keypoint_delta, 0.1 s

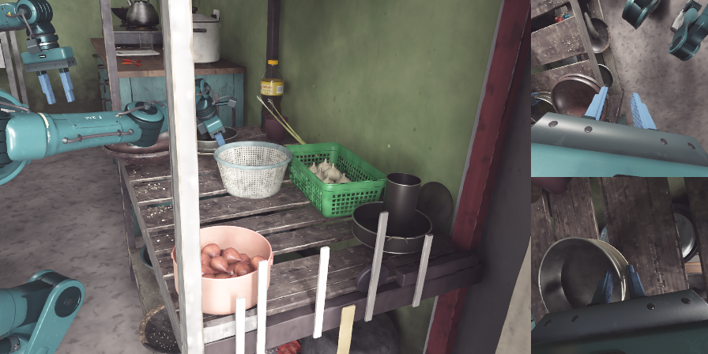R -128 421 1281, 31 89 35, 41 21 -89, 24. L -519 239 1076, 15 99 -1, -99 15 5, 41. Camera 462, 1 38 92, 100 -3 0

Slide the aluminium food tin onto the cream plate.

R496488495499501500499501500 L500500500
